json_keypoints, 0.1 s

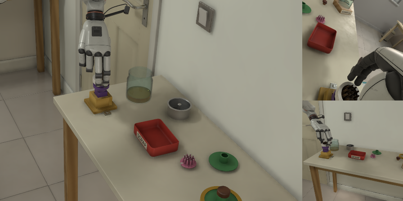R 657 19 927, 1 -1 -100, -48 -88 0, 65, tips 21 24 177, 33 110 178, 9 109 178, -14 57 94, -30 56 84. Camera -93 -1206 1751, 53 66 -54, 81 -58 9
{"arm": {"points": [655.7, 19.6, 1046.9, 677.4, 56.1, 927.0, 636.9, -18.4, 926.9], "thumb": [21.2, 23.5, 177.0], "index": [33.3, 110.0, 178.4], "middle": [8.8, 109.3, 178.2], "ring": [-14.4, 57.3, 93.7], "little": [-30.1, 55.6, 84.1]}}

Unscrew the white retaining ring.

{"arm": {"points": [656.0, 20.3, 1045.0, 688.8, 45.1, 925.0, 622.6, -3.8, 925.0], "thumb": [21.2, 25.5, 177.0], "index": [33.3, 108.0, 178.4], "middle": [8.8, 107.3, 178.2], "ring": [-14.5, 57.2, 93.3], "little": [-30.1, 55.8, 83.8]}}
